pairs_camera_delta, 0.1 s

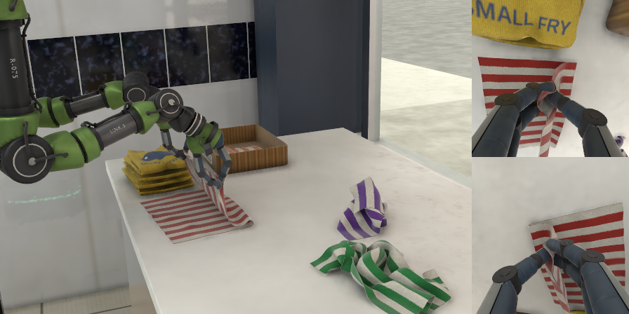R -46 59 1500, 25 90 36, -94 32 -13, 0, tips 0 -5 146, 12 3 146, -12 5 147. L -155 -11 1738, 25 90 36, 88 -37 32, 0, tips 0 4 145, 12 -4 146, -12 -4 148. Base. Camera 644, -5 -95 -30

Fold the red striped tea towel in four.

R: position x=-23 y=+23 z=-4 rotation rx=+0.1 ry=+0.3 rz=+0.7 thumb thumb_x=+0 thumb_y=+25 thumb_z=-15 index index_x=+0 index_y=-19 index_z=-10 middle middle_x=+0 middle_y=-21 middle_z=-11 | L: position x=-24 y=+24 z=-3 rotation rx=+0.1 ry=+0.3 rz=+0.5 thumb thumb_x=+0 thumb_y=-25 thumb_z=-16 index index_x=+0 index_y=+17 index_z=-9 middle middle_x=+0 middle_y=+22 middle_z=-12
